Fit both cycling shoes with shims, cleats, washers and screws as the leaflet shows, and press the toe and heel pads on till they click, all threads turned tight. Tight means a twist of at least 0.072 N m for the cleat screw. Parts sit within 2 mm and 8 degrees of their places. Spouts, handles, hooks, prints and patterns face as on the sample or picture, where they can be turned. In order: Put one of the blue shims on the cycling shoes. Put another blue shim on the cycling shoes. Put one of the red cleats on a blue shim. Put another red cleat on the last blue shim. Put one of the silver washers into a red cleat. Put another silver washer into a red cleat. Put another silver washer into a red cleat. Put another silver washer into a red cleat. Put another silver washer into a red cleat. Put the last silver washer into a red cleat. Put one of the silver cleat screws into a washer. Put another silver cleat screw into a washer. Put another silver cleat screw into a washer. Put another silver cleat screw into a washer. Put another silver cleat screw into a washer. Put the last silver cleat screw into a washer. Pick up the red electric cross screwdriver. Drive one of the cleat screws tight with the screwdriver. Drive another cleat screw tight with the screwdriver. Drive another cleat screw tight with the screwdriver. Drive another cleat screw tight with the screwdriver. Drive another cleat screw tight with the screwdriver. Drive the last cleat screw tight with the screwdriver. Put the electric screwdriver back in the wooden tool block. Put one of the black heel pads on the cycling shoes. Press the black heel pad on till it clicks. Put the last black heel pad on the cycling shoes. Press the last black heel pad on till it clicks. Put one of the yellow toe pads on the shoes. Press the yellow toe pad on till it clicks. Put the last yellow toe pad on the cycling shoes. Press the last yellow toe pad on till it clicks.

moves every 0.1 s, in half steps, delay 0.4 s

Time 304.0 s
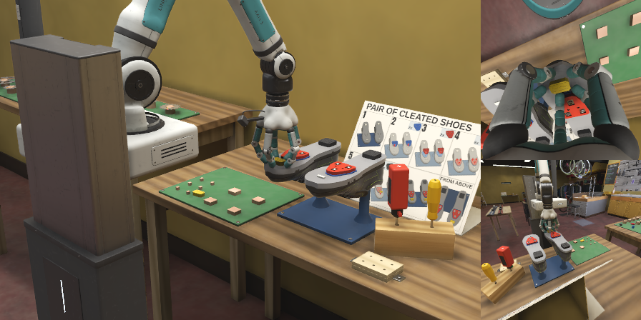C520 R522652665500600500549500587041t500471646i529490646m518525647r483520644l464488646e472506634

R507482501t500505500i496502500m497496500r503502502l501501500
R508484500t500508500i492503500m495493500r507496501l504501500
R506490500t500510500i490503500m494491500r509492500l508503499
R501494499t500504500i495501500m497496500r508490500l510503500
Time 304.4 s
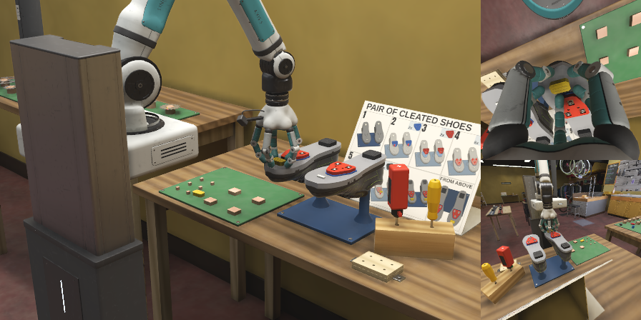C520 R522651665500600500549500587046t500469646i529490646m518525647r479524645l464488647e471506634

Rt500505500i495501500m497495500r503495500l511504500
Rt500504500i495501500m497496500r503495500l511504500
Rt500504500i495502500m497495500r504495500l512504500
Rt500504500i495502500m497496500l506502500
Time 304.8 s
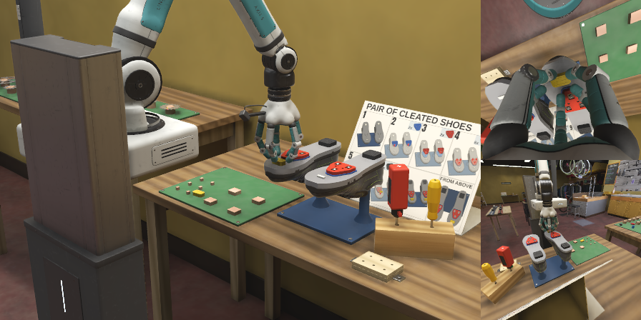C520 R523649665500600500549500587031t500478646i522493647m513518647r484522647l469490647e470505633

Rt500503500r504495499l506502499
Rt500502499i496501498m497496498r503496498l504501498
Rt500505497i492503495m495493495r505493495l509503495
R500500497t500501500i499500500m499499500r500499500l501500500
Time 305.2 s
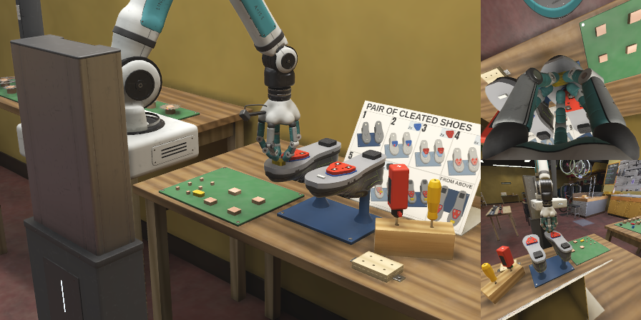C520 R523648665500600500549500587021t500482646i517494647m510514647r488516647l480494647e470505633

R500506497t500502499i496501498m498497498r502497498l503501498
R500512497t500505498i493503496m496494496r505494496l507502497
R499514499t500499501i502500501m502502501r499501501l499500501
R499518499i503499502m502502502l497499502
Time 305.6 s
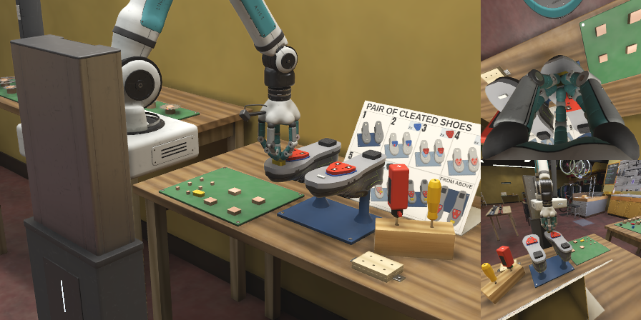C520 R523648665500600500549500587010t500486645i512496645m507510645r492511645l487496645e470505633

R499524499t500500501i498501499m499498499r501498499l501501499
R499530499t500504498i493503496m496494496r505494496l506502496
Rt500505498i491503495m494492495r506492495l509503495
Rt500505498i491503495
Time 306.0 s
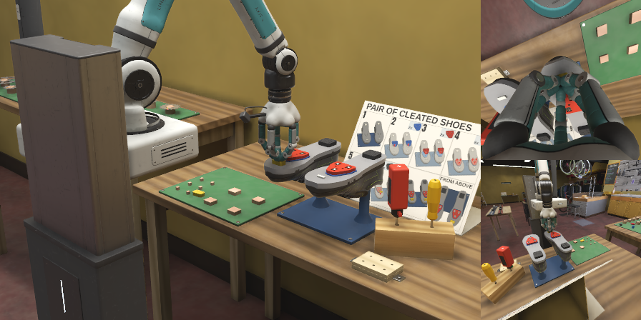C520 R523650665500600500549500587006t500489644i510496644m506508644r493509644l489496644e471506634

hold
hold
R500512500t500502499i494502497m497495497r503495497l505502497
R500498500t500492501i505498500m503504500r497504500l495498500
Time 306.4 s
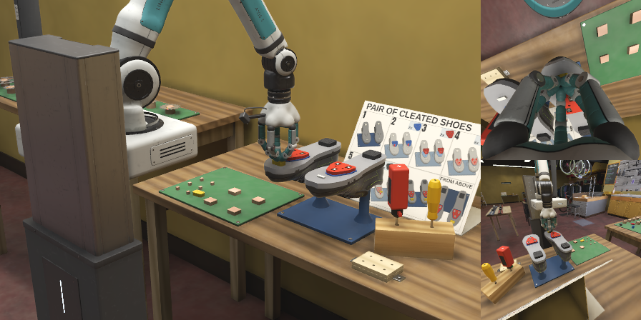C520 R523650665500600500549500587004t500490644i510497644m505508644r494508644l490497644e472506634

R500486500t500482502i517495502m511514502r490514502l483495502
R494474503t500480503i520494503m513517503r488517503l480494503
R475472520501494499500t500486502
R452476540501486499500i509497501r495508501
R439486553500466500500r498503500
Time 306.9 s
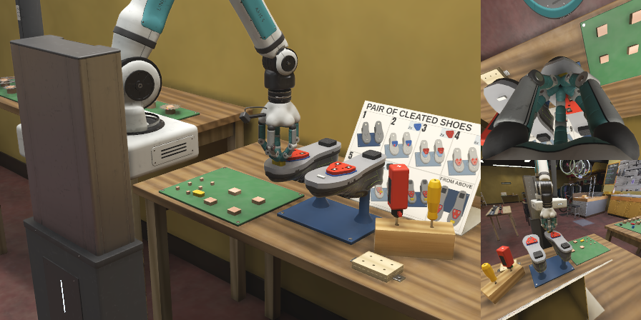C520 R523650665500600500549500587010t500486644i512496644m507510644r492510644l488496644e471506634

R438490557500448500500
R441496554501438501500
R444496548501438501500
R445498547501438501500
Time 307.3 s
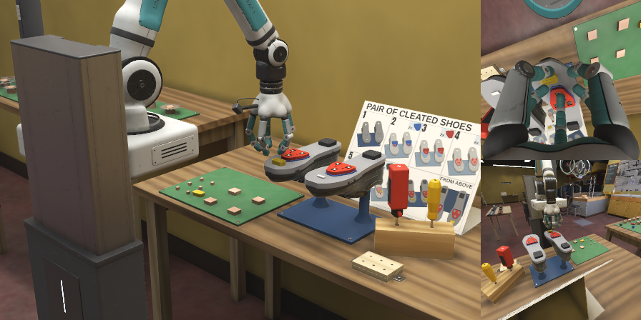C520 R517645671501600500542500591046t500468647i530490647m518525647r482525647l470490647e465503633

R445498547500438500500
R446498548500436500500
R445498550501436501500
R446500548501438501500
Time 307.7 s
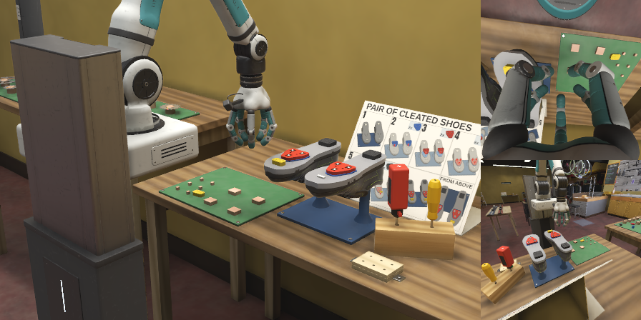C520 R503644684500600500492500600048t500468647i531490646m519525647r481526647l469490647e459502636

R445502547501438501500
R445504547501438501500
R448506547500438500500
R448510547500438500500
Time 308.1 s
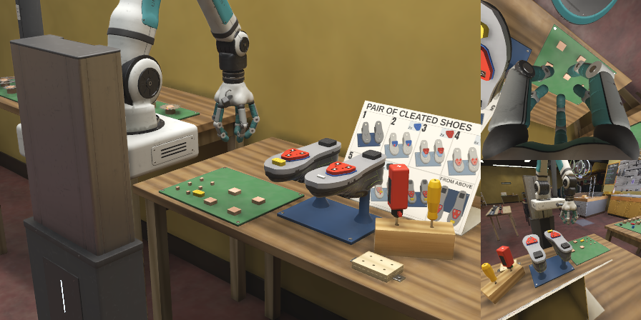C520 R491644695500600500448500585048t500468647i531490646m519525647r481526647l469490647e455503640

R448514547501438501500
R449522545501438501500
R452528543501438501500
R455538537501436501500
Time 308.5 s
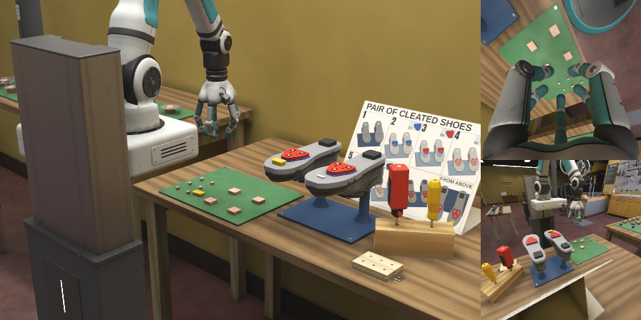C520 R479646706501600500415501553048t500468647i531490646m519525647r481526647l469490647e453505647

R463548531501436501500
R475560520500438500500
R487566510500438500500
R494570503501438501500
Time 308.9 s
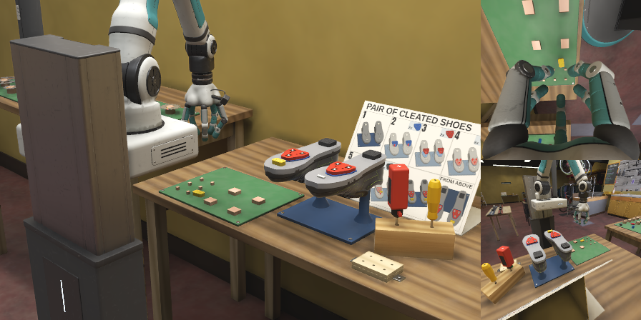C520 R470651715500600500401500514048t500468647i531490646m519525647r481526647l469490647e451507653

R499572499501438501500
R501580496503440500500
R501586496503446500500
R500576497500466500500
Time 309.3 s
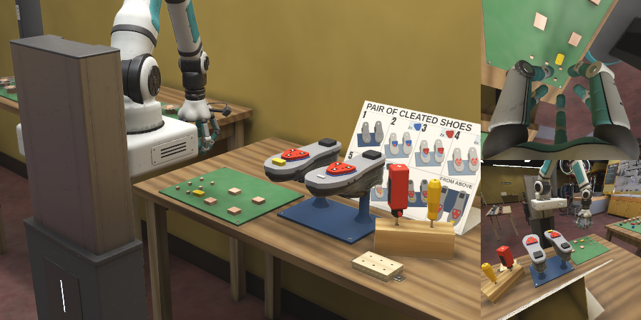C520 R465666719500600499407499463048t500468647i531490646m519525647r481526647l469490647e452517668

R500558497500486500500
R500534497501496499500
R500516497
hold
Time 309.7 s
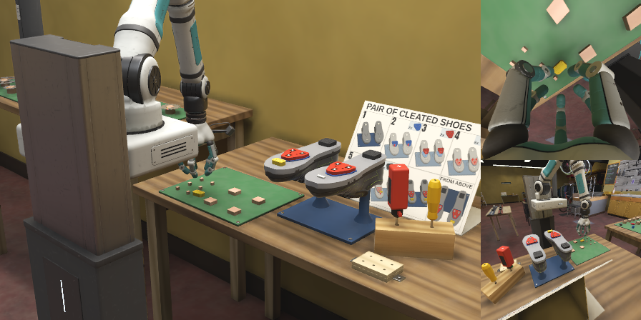C520 R465684719500600499427499431048t500468647i531490646m519525647r481526647l469490647e455528679

R500500497
hold
hold
R497508497
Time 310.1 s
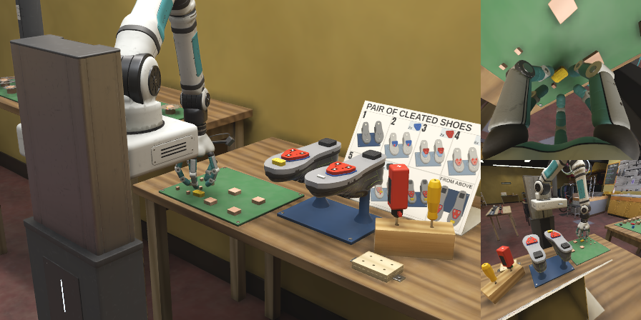C520 R465689719500600500428500430048t500468647i531490646m519525647r481526647l469490647e456532682

R494520497
R496530496
R500532497
R501528499
R500518497
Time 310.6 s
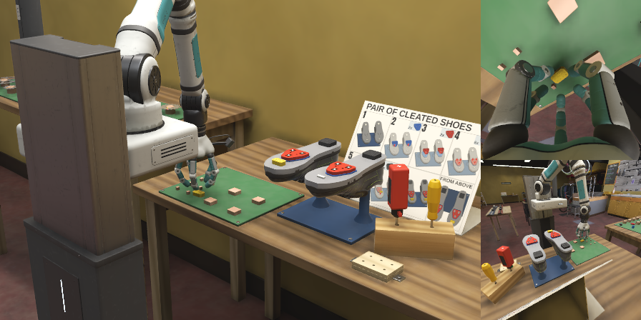C520 R465691719500600500428500430048t500468647i531490646m519525647r481526647l469490647e456533683

R500508497
hold
hold
Rt500502500i499500500m498498500r501499500l502500500
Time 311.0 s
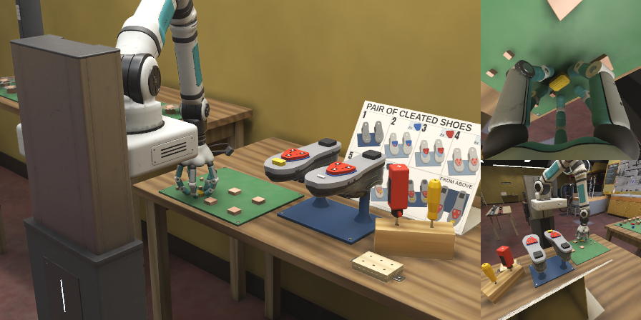C520 R465697719500600500428500430048t500468647i531490646m519525647r481526647l469490647e456538686

Rt500506500i495501500m496495500r503496500l505502500
Rt500509500i492503500m494492500r505493500l509503500
Rt500510500i490503500m493491500r506491500l511503500
Rt500505500i489504500m496495500r506491500l511503500
Rt500505500i500500499m496495500r503495500l501500500
